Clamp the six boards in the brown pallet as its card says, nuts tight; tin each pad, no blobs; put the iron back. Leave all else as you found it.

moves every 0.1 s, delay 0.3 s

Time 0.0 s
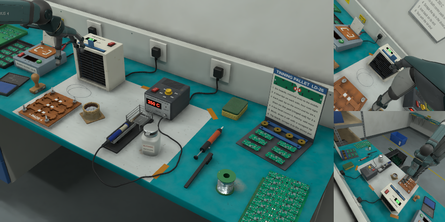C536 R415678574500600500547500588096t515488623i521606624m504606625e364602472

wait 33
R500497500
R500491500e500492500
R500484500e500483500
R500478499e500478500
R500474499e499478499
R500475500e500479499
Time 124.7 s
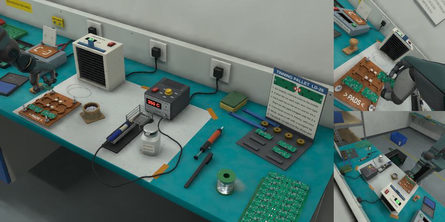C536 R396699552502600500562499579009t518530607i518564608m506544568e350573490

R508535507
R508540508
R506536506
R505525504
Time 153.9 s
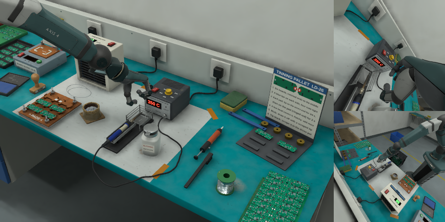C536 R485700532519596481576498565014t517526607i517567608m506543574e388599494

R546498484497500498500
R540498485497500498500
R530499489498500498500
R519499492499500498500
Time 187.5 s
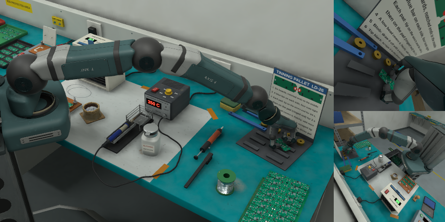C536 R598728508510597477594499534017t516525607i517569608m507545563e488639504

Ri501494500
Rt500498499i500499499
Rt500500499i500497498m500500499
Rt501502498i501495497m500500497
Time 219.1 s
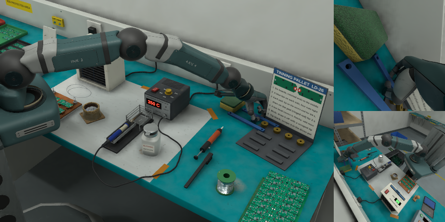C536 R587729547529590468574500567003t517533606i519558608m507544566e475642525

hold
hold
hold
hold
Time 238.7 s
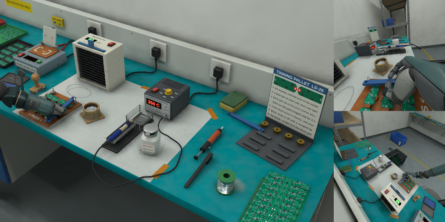C536 R407722554552561560575500434003t516533606i518558609m507545563e306620536

Rt502504497i501493496
R500501499t502505497
Ri502492495
hold
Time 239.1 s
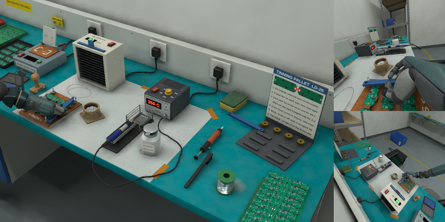C536 R408722554552561560575500434003t516533606i518558609m507545563e306621536

hold
hold
hold
hold
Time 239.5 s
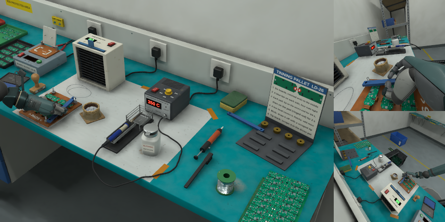C536 R408722554552561560575500434003t517533606i519558609m507545562e306621536

hold
hold
hold
hold
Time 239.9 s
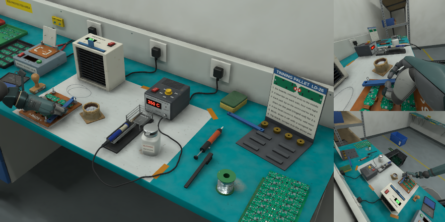C536 R408722554552561560575500434003t517533606i519558609m507545562e306621535

hold
hold
hold
hold
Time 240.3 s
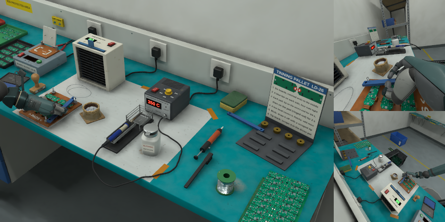C536 R408722554552561560575500434003t517533606i519558609m507545562e306621535

hold
hold
hold
hold
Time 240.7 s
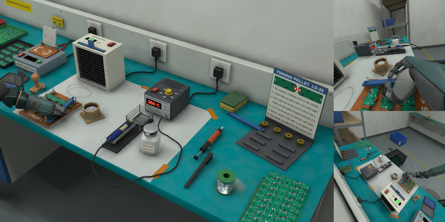C536 R408722554552561560575500434003t517533606i519558609m507545562e306621535

hold
hold
hold
hold
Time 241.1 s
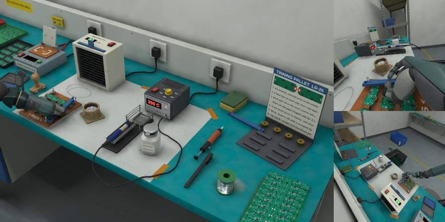C536 R408722554552561560575500434003t517533606i519558609m507545562e306621535

hold
hold
hold
hold
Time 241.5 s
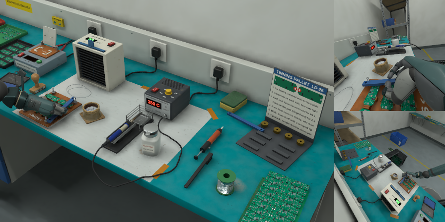C536 R408722554552561560575500434003t517533606i519558609m507545562e306621535

hold
hold
hold
hold
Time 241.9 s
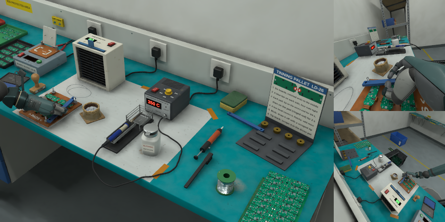C536 R408722554552561560575500434003t517533606i519558609m507545562e306621535

hold
hold
hold
hold
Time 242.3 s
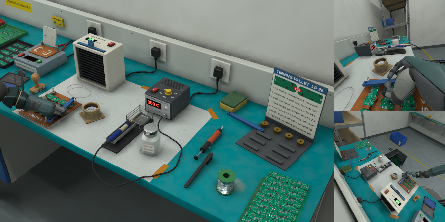C536 R408722554552561560575500434003t517533606i519558609m507545562e306621535

R500500499500500501500
R500500500499499501500
R500500500498499501500
R500499500498499502500
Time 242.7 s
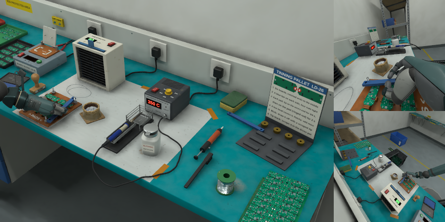C536 R407722554552562559575500434003t517533606i519558609m507545562e306621535

R500499500498499502500t501504498
R500499500498499501500t501501499i501494496
R500499500498499501500i500495497m500500501
R500499500498499502500m500500502
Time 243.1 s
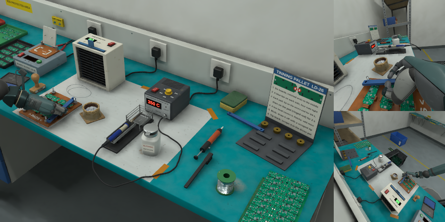C536 R407722554549565558577500436003t517533606i519558609m507545562e306620535

R500499499498499502500
R500499499498499502500m500500502
R500499499498499502500
R500499500498499501500
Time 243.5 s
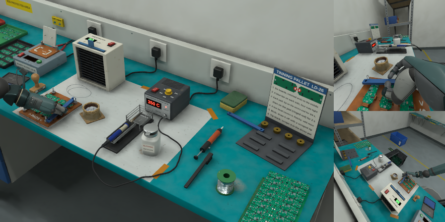C536 R407722554546568557578500437004t517533606i518558609m507545564e306619535

R501499500498499501500
R500499500498499502500
R500499499498499502500
R500499499498499502500
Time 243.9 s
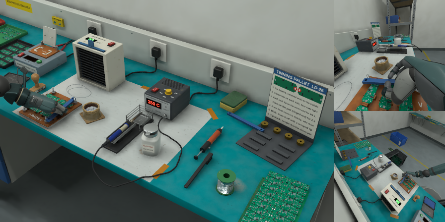C536 R407722554544571556579500439004t517533607i518558609m507545565e305618535

R500500499497498502500
R500499500
R500499500498499501500
R500498500498499502500
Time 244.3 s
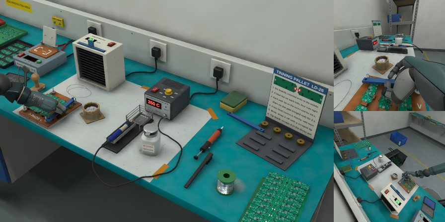C536 R407722554540574554580500440004t518533607i518558608m507545565e305618535

R500494500
R500490500
R499489500
R499490499
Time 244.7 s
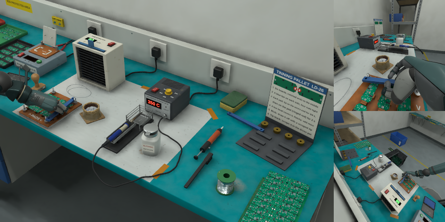C536 R407721554538576553581500442004t518533607i518558608m507545565e305617535

R500493499
hold
hold
hold
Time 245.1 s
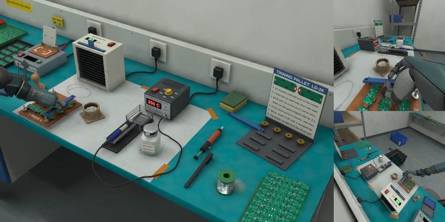C536 R407717554538576553581500442004t518533607i518558608m507545565e303614535

hold
hold
R500500500t499501499
hold
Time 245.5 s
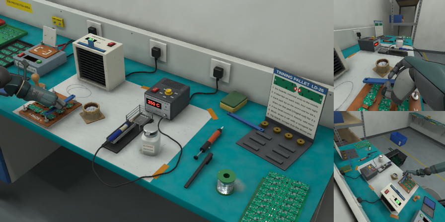C536 R407717554538576553581500442004t518533607i518558608m507545565e303614535

hold
hold
hold
hold
